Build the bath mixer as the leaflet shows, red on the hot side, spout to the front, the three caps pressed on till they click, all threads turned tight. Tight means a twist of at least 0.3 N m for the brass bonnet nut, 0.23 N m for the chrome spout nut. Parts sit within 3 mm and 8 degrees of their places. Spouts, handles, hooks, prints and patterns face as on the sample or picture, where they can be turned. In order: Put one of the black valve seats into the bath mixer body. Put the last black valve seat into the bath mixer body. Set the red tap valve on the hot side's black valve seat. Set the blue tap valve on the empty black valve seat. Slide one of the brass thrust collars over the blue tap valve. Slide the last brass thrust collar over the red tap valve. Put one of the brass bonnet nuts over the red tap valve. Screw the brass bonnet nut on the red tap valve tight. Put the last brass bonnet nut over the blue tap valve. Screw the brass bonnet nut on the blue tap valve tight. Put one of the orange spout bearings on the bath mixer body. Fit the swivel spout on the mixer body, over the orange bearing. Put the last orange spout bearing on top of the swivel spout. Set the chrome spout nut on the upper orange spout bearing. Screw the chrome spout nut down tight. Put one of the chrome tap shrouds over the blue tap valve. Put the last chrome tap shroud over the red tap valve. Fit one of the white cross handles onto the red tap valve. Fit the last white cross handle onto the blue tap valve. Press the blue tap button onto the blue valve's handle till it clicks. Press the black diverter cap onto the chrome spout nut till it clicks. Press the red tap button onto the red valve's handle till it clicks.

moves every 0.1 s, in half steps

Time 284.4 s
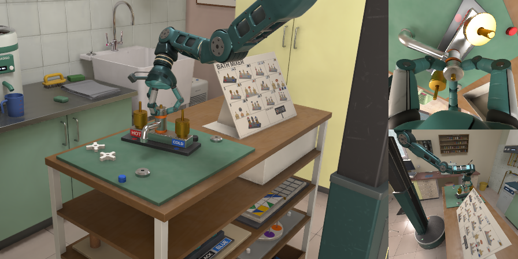C520 R474608588500600500548500588033t500475636i521512636m478513636e525546552

R501498498500606500500t500505498
R501498498499606502500t500506498
R501498498499606502500t500507497i490494494m511493494
R501498498502606501500t500508496i489493493m512493493
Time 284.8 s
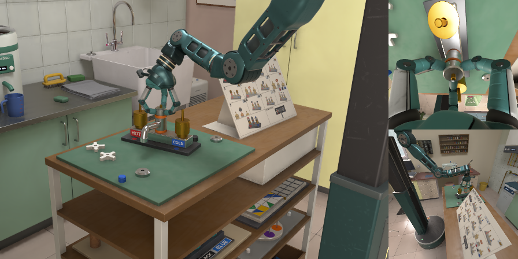C520 R474608588500600499595500530033t500476636i521512636m479512636e533558543

R501498498502606501500i488493493m513492493
R501498498500606500500m512492493
R501498498500600500500t500506497i491495495m510494495
R501498498502566501500t500502499i497498498m503498498
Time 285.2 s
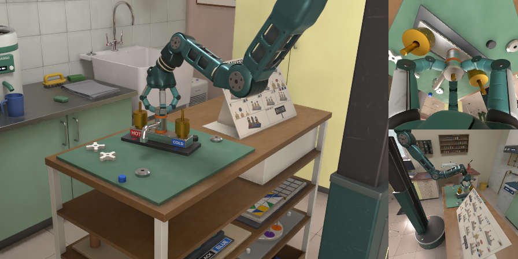C520 R474608588500600499590500457033t500476636i521512636m479512636e535564534

R501498498503524499500t500499500i501500500m499500500
R501500498501466498500t500499500m499501500
R501500498501418498500t500498500i501501500m499501500
R502500501500394500500t500498500i502501500m498501500
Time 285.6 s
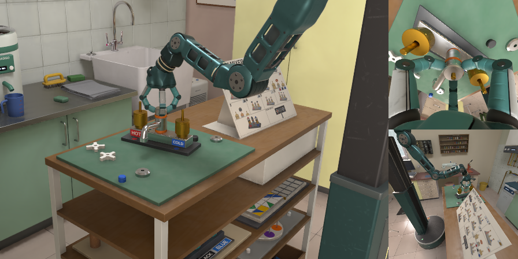C520 R474608587500600500596500472036t500473636i523513637m477513636e535563535

R500500500500390500500t500497499i502501499m497502499
R499500502500392500500i502501499
R499500502500392500500m499501500
R499500502500390500500
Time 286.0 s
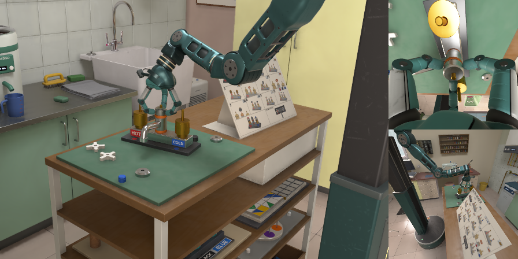C520 R474608587500600500587500548042t500471636i526515636m475515636e531556545

R499500502500390500500t500504501i498499501m502499501
R499500502500392500500t500505501i496498501m504498501
R498498499498400499500t500505501m504498500
R499498497498434499500t500499500i496497500m505497500
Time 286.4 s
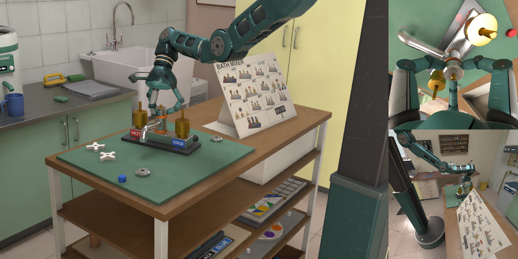C520 R474608588500600500529500596036t500475637i523513637m477513637e522542554

Ri499500499m501499499
Rt500502498i494497497m506496496
Rt500507496i489494493m511494493
R500500500500504500500t500511494i484491490m515491490
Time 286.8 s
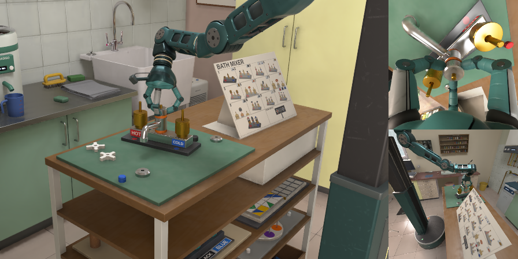C520 R474608588500600500518500598034t500475635i522513636m479512636e520539556

R498500499500532500500t500512494i482490488m517490488
R498498499502564501500t500513493i480489486m519489486
R500498500502580501500t500511494i482490488m518490488
R500498500500584500500i483490488
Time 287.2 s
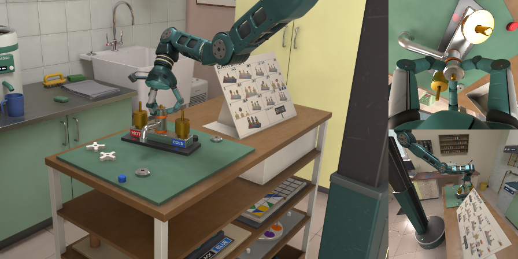C520 R474608588500600500553500585032t500476635i522513636m479512636e526547552

R500500500500586500500t500509495i485491490m516491490
R500498500500586500500t500508495i486492491m514492490
R500498500502586501500
R501500498502586501500t500510494i484491489m516491488
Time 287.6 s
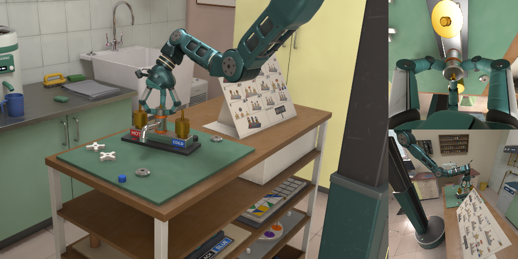C520 R474608588500600500589500546032t500476635i521512636m479512636e532557544

R501498498500586500500t500512493i483491488m518490487
R501498498500586500500t500513492i481490486m519489486
R500498500500586500500
R500500500500584500500
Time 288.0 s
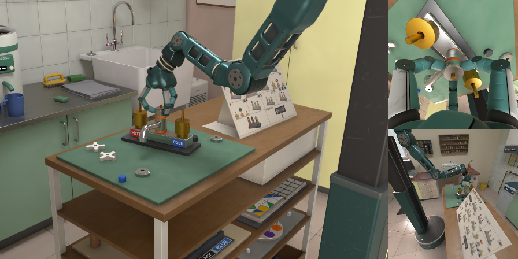C520 R474608588500600500598500479032t500475636i521512636m479512636e535563536

R498500499499556502500
R498500499502524501500
hold
Ri482490487
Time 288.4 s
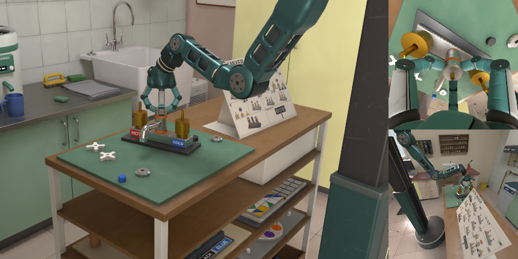C520 R475608588500600501590500457032t500475636i521512636m480512636e536564534

Rt500516489i480489485m521488484
R498500499498506499500t500519487i477487481m524486480
R498500499498510499500i476486481
R498500499500516500500t500520486m524486479
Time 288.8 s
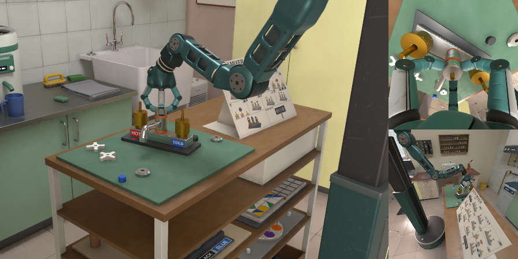C520 R475608588500600500589500455032t500474636i520512636m479512636e536564534

R498500499500520500500
R496500499498518499500
R496500501
hold
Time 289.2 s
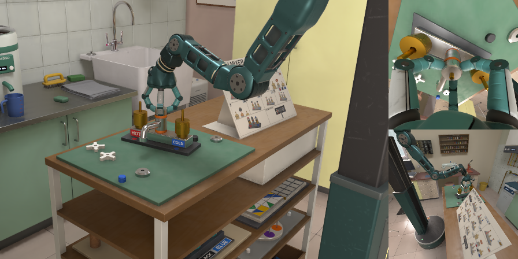C520 R475608588500600500586500449032t500473636i520511635m480512636e535564533

hold
R496500501500504500500t500513493i486492491m515491490
R496498501t500501499i498499499m502499499
R496496501498502499500t500499500i501500500m499500500
R496494501498498499500t500498500m499501500
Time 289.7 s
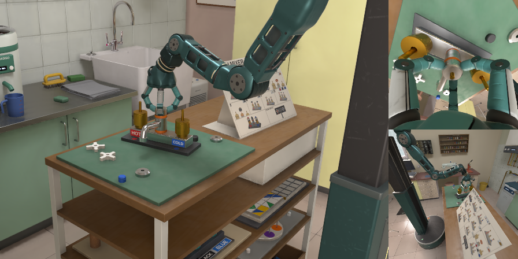C520 R475607588500600501586500450034t500473636i521512636m479512636e535564533

R498480499500494500500t500497500i501500500m499501500
R501466498500492500500t500497500i501501499m498501499
R512460502t500497500i504502499m496502499
R528464505498496499500t500497500i506503500m495503500
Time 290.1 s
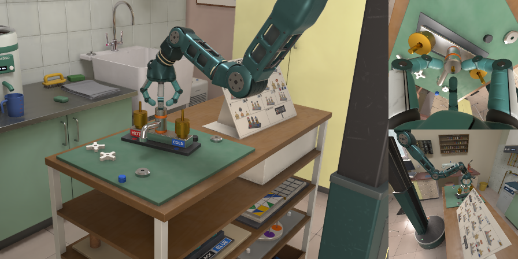C520 R475601588500600501588501453040t500469636i523513636m476514636e535564534

R559474514498494499500i505503501
R586488521498490499500
R602506524500490500500m499501501
R606518524500490500500
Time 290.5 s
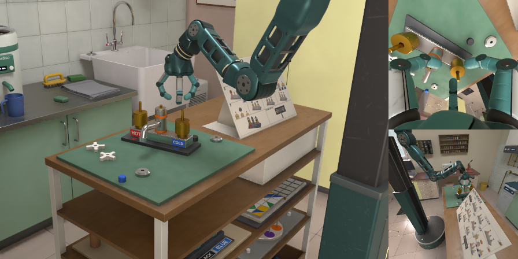C520 R491598592499600500591501459048t500467636i528516637m472516636e543566535

R602534522499490497500
R596546522499490497500
R588560522500490500500
R578570518500492500500
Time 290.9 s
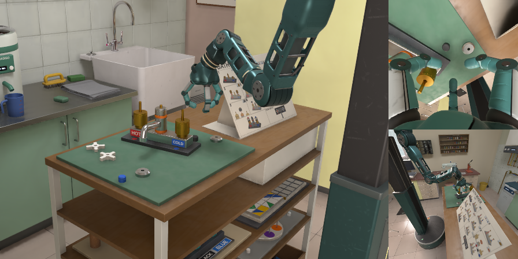C520 R511607596499600500594501465049t500467636i528516637m472516637e553570532

R561580514501494498500
R543582511501496498500
R523568506
R510548501
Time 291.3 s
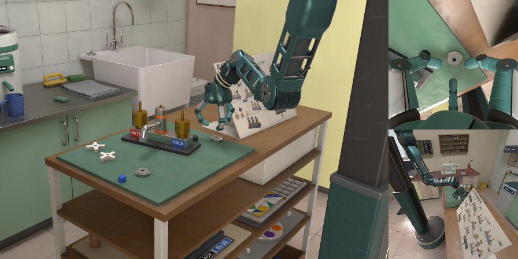C520 R521623599500600500595500468049t500467636i528516637m472516637e557571530

R502524501
hold
R500500500
hold
hold
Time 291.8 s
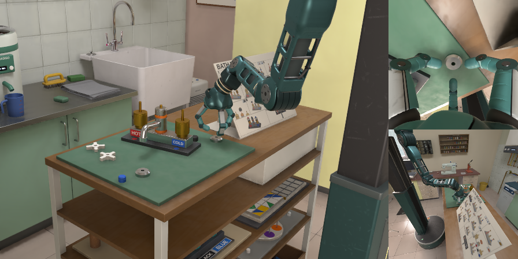C520 R521627599500600500595500468049t500467636i528516637m472516637e558571530

R500512500500498500500
R502524501
R502530501
R500528500t500501501i499499500m501500500
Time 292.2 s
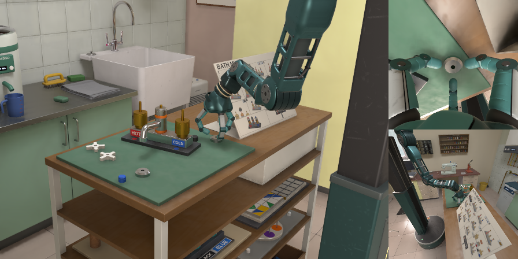C520 R522631599500600500595500469049t500467636i528516637m472516637e558571530

R501522498t500501500i499500500
R501516498
hold
R500502500
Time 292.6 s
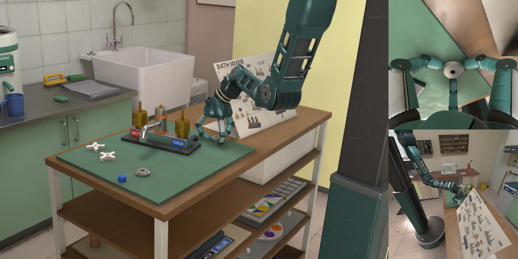C520 R522634599500600500595500469047t500468637i527516637m472516637e558571530

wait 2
Rt500504500i496497500m503498500
hold
Ri496497500m505497500
R500502500t500505500i496497500m505497500
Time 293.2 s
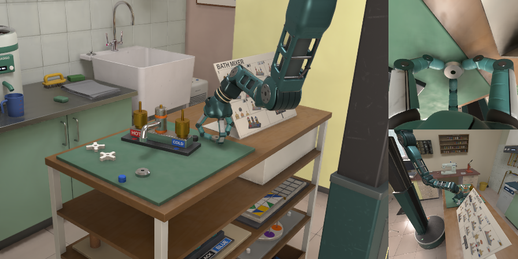C520 R522634599500600500595500469039t500472637i524514637m476514637e558571530

Rt500501500i499500500m501499499
Rt500503498i495497497m505497496
Rt500507495i490494493m510494493
Rt500510494i487492491m513492491
Rt500509496i488493493m513493493
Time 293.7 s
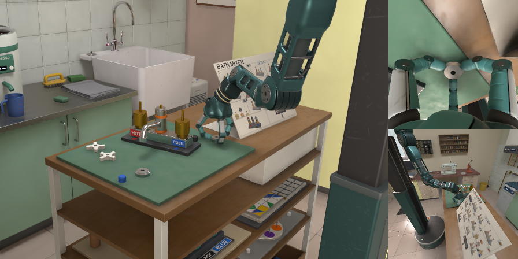C520 R522635599500600500595500469036t500474635i522513635m477513635e558571530

R500498500
hold
R500498500
R498486499
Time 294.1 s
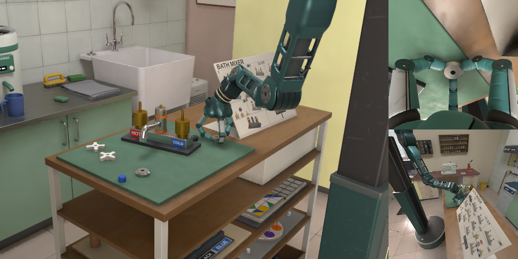C520 R522634599500600500595500469036t500474636i522513635m477513636e558571530

R497466497
R486442491500496500500
R473418480500490500500
R457408471500484500500
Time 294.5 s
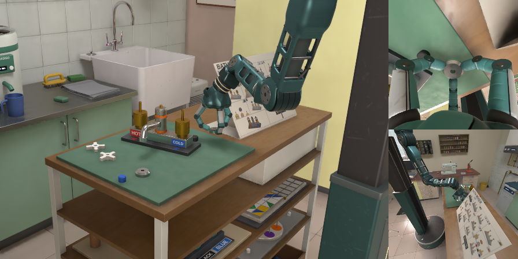C520 R519623597500600500596500472036t500474636i522513635m477513636e557571529

R443410462498482499500
R435416456498480499500
R431420453498476499500
R430426451499476502500
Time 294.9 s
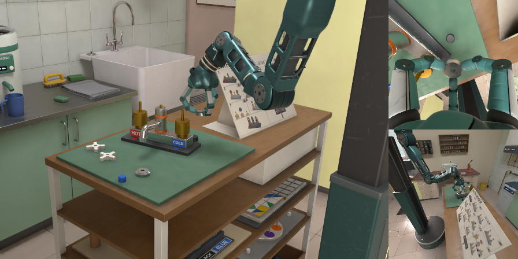C520 R506605588500600500599500487035t500474637i522513636m478513636e552570530

R430432451499476502500
R441446456498480499500t500509494i488493493m511494494
R455462470498484499500t500508495i490494495m509495496
R474478483t500506496i492495496m507496497
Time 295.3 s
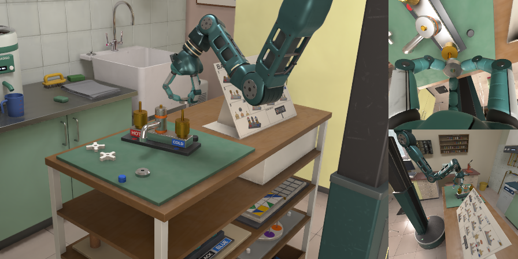C520 R494593579500600500600500502035t500474637i522513636m478513636e545568532

R489490494499496502500
R498498499i492495495m507496496
Ri492495495
hold
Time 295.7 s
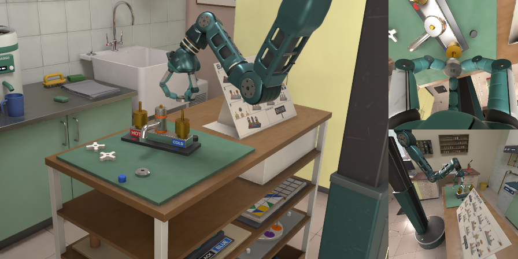C520 R492592578500600500600500504035t500473636i522513636m478513636e544567533

hold
R502516501
R504532501498502499500
R502538501
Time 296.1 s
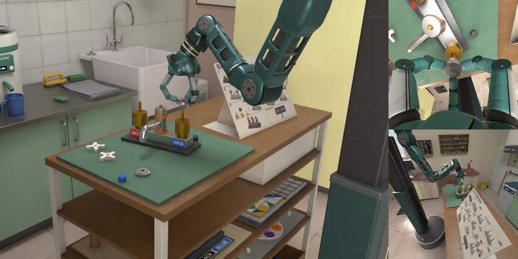C520 R493595578500600499600500503035t500473636i522513636m478513636e545568532

R499532502
R500522500
R500516500
R501520498t500507496i492494495
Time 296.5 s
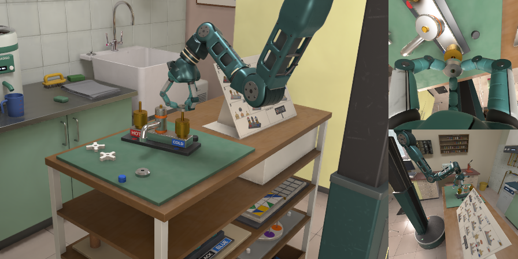C520 R492600579499600500600501503035t500474635i522513635m477513636e546569530

R503528499501500498500t500507496i491493495m510494495
R503544499t500508496i490493495m511493494
R503556499t500508497i488493494m513493492
R500546500
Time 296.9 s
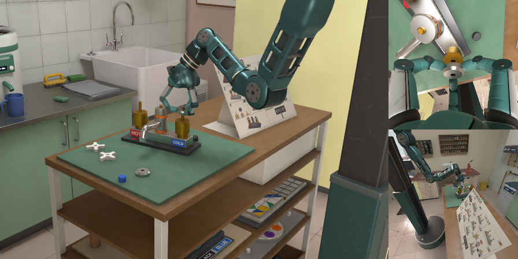C520 R492604579499600501600501503035t500474634i522513634m477513633e547569529

R503544497t500508498i488493495m512493496
R503538499
hold
hold
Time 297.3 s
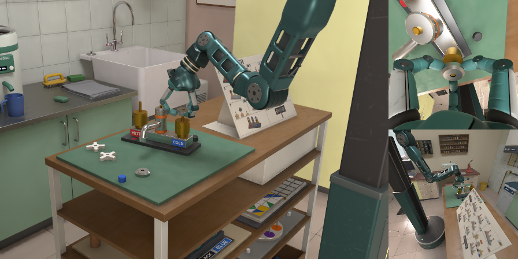C520 R493608578500600500600500503036t500472636i523513635m479512632e547570528

hold
R500498500t500508496i489494494m508495497
Rt500503499i496497498m504498499
R501494498t500499500i500500499m500500499
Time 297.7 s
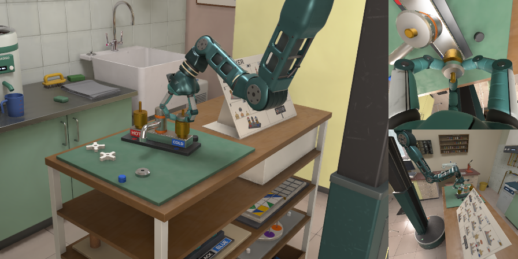C520 R493609578500600500600500503036t500472637i523514637m479512634e547570528

R500492500t500499499i501500499m499500500
R500484500t500498499i501501499m498501500
R500472500t500498499i501501499m498501500
R499462497t500496500i503502500m497502501
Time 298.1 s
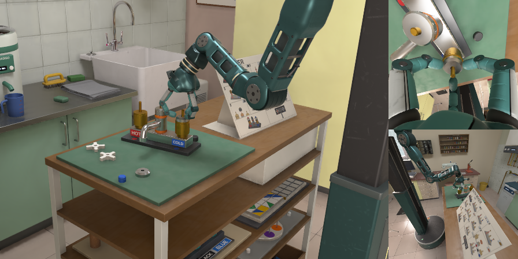C520 R493606578500600500600500503041t500470636i525514636m477513634e547570528

R495458490t500497501i503502501m496502502
R481460468m496502503
R468468445
R458494426
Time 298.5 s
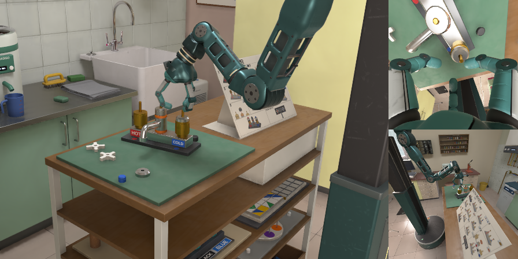C520 R489598572500600500600500503048t500467637i528516637m473516636e545570527

R454520419t500501500m499501501
R456540417
R458548420
R458554424
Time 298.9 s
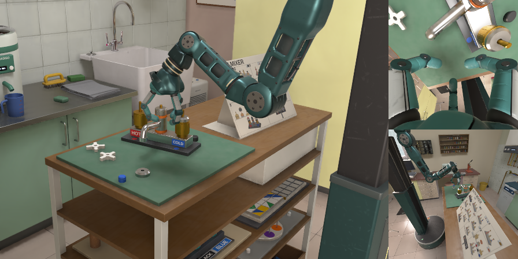C520 R480605555501600500600499503048t500467637i528516637m472516637e545572518

R460556427
R460560427
R461562428
R464558433
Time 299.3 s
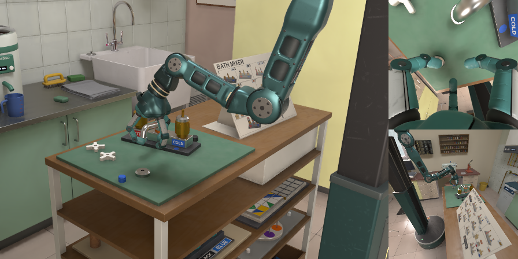C520 R471617540501600500600499503048t500467637i528516637m472516637e546573512

R468552440
R477540456
R484528471
R492514487
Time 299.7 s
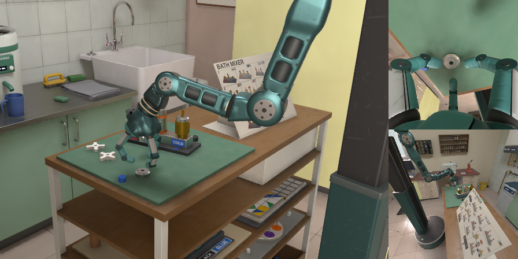C520 R466626530501600500600499503048t500467637i528516637m472516637e546573509

hold
hold
hold
hold
R500512500500498500500
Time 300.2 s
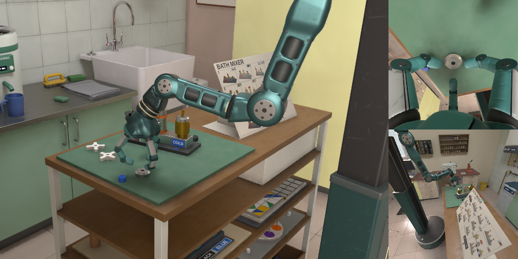C520 R466627530500600500600500503048t500467637i528516637m472516637e546573509

R499526502
R499532502499498502500
R500530500
R502522501t500501499m500500499
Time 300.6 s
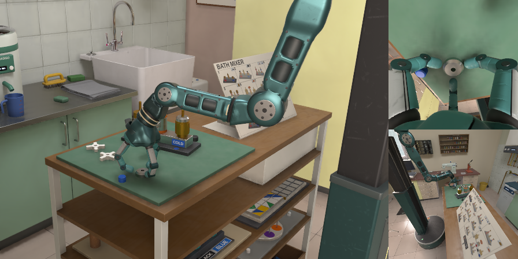C520 R465633530500600500600500504048t500467637i528516637m472516637e546573509

R500514500
R500508500
hold
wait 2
Rt500504500i496498500m504498500
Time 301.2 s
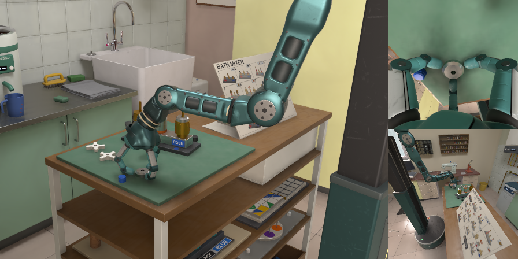C520 R465634530500600500600500504047t500468636i528516637m472516636e546573509

hold
Ri495497500m504498500
Rt500505500i495497500m504498500
Ri499500500m501499500
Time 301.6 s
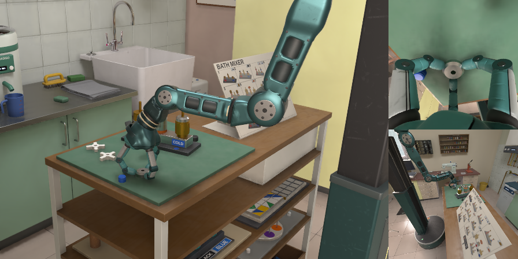C520 R465634530500600500600500504038t500473637i524514637m476514637e546573509

Rt500501499i497498498m503498499
Rt500504496i491495494m508495495
Rt500508495i487492492m513493492
Rt500509495i487493492m513493492
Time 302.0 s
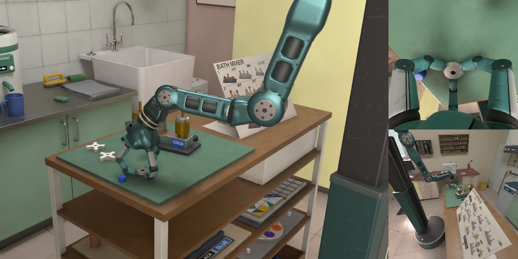C520 R465634530500600500600500504036t500474636i522513636m477513635e546573509

Ri488493493m512493493
hold
R500498500
R499488502
R499470502
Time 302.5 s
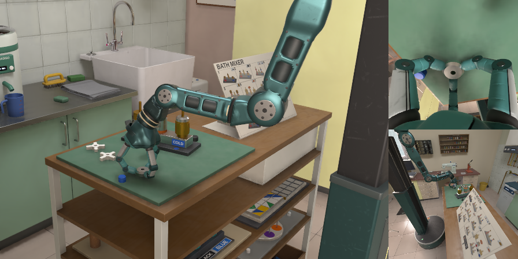C520 R465633530500600500600500504036t500474636i522513636m477513635e546573509

R497448514
R498428531
R493418551
R492422567
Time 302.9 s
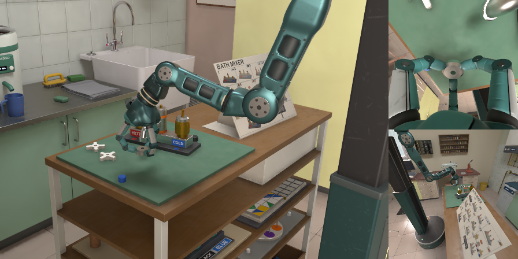C520 R465618537499600500600501504036t500474636i522513636m477513635e543572512

R490432579
R487438587
R488446591
R487450593
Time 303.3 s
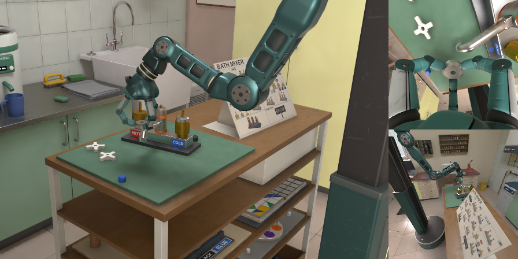C520 R462606556499600499600501504036t500474636i522513636m477513635e535568521

R488456595
R488460597
R487464599
R486466601
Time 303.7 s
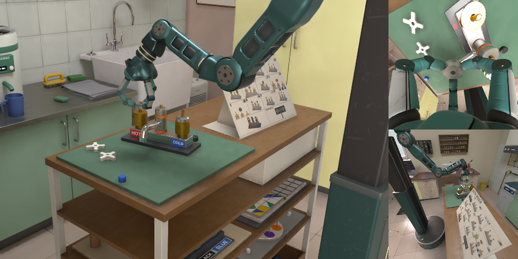C520 R459597576500600499600500504036t500474636i522513636m477513635e527559535

R487470599
R487474595
R490482579
R493490557
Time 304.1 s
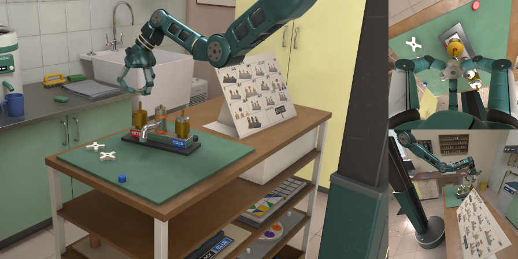C520 R457593595500600499600500504036t500474636i522513636m477513635e521547548

R496496530502500501500
R498498512
hold
hold
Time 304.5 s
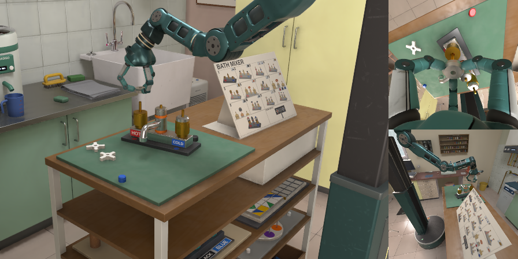C520 R457592597500600500600500504036t500474636i522513636m477513635e520544551

hold
hold
R500516500
R499532497501502498500
R499540497
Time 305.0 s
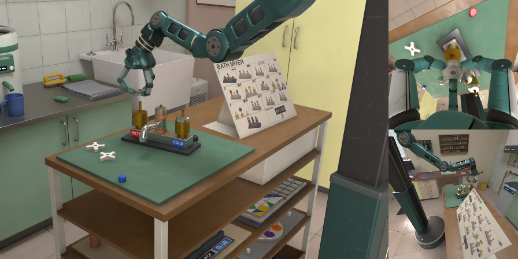C520 R457596597500600500600500503036t500474636i522513636m477513635e520544550

R499534497
R500526500
R500518500
R502516501
